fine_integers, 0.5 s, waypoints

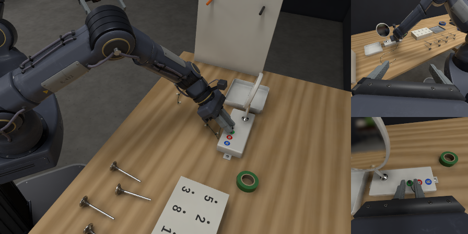R 680 -338 53, 47 -55 -68, -76 -65 0, 22. L 427 108 309, 17 -84 -52, -99 -16 -6, 110. Camera 238 -822 685, 32 65 -69, 90 -43 2
68040,-33768,5301,23738,-10902,10267,2179,42677,10780,30948,17379,-15386,10338,11000

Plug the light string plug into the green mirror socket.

65302,-30555,9295,23731,-10905,10261,2180,42655,10807,30943,17376,-15392,10350,11000
